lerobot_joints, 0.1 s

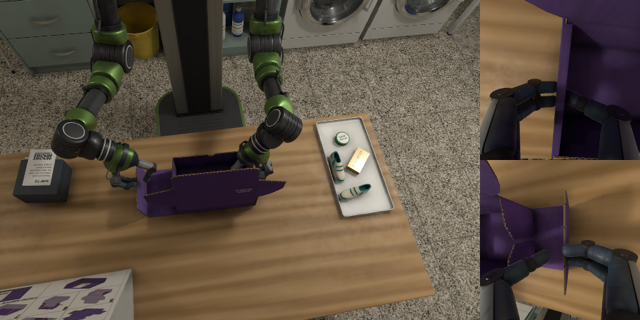R joints 15 13 96 60 -101 85, 586 -211 71, 30 28 -91, 5 -96 -27, 18, tips 0 -21 129, 12 12 121, -12 16 130. L joints -4 17 93 39 -94 96, 603 113 50, 21 0 -98, -4 -100 0, 4, tips 0 10 128, 12 -11 130, -12 -11 129. Torso joints 653. Base. Camera 973 -38 1010, -41 12 -91, 16 98 6
{"right_j1.pos": 15.2, "right_j2.pos": 13.2, "right_j3.pos": 96.0, "right_j4.pos": 60.4, "right_j5.pos": -101.5, "right_j6.pos": 84.7, "right_grip.pos": 14, "right_thumb_x.pos": 0.0, "right_thumb_y.pos": -20.8, "right_thumb_z.pos": 129.1, "right_index_x.pos": 11.5, "right_index_y.pos": 11.9, "right_index_z.pos": 121.1, "right_middle_x.pos": -11.5, "right_middle_y.pos": 15.8, "right_middle_z.pos": 130.5, "left_j1.pos": -4.3, "left_j2.pos": 16.7, "left_j3.pos": 93.3, "left_j4.pos": 39.3, "left_j5.pos": -94.5, "left_j6.pos": 96.5, "left_grip.pos": 3, "left_thumb_x.pos": 0.0, "left_thumb_y.pos": 10.3, "left_thumb_z.pos": 127.6, "left_index_x.pos": 11.5, "left_index_y.pos": -10.8, "left_index_z.pos": 129.6, "left_middle_x.pos": -11.5, "left_middle_y.pos": -10.7, "left_middle_z.pos": 129.4, "t1.pos": 653.3, "forward.pos": 0.0, "left.pos": 0.0, "turn_left.pos": 0.0}

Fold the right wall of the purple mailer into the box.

{"right_j1.pos": 15.1, "right_j2.pos": 12.8, "right_j3.pos": 94.9, "right_j4.pos": 60.5, "right_j5.pos": -101.0, "right_j6.pos": 84.3, "right_grip.pos": 14, "right_thumb_x.pos": 0.0, "right_thumb_y.pos": -16.8, "right_thumb_z.pos": 129.1, "right_index_x.pos": 11.5, "right_index_y.pos": 16.9, "right_index_z.pos": 132.2, "right_middle_x.pos": -11.5, "right_middle_y.pos": 14.9, "right_middle_z.pos": 130.4, "left_j1.pos": -4.3, "left_j2.pos": 16.7, "left_j3.pos": 92.7, "left_j4.pos": 39.6, "left_j5.pos": -94.4, "left_j6.pos": 96.3, "left_grip.pos": 0, "left_thumb_x.pos": 0.0, "left_thumb_y.pos": -4.3, "left_thumb_z.pos": 117.2, "left_index_x.pos": 11.5, "left_index_y.pos": 2.8, "left_index_z.pos": 122.7, "left_middle_x.pos": -11.5, "left_middle_y.pos": 2.9, "left_middle_z.pos": 122.5, "t1.pos": 652.4, "forward.pos": -0.1, "left.pos": 0.0, "turn_left.pos": 0.0}
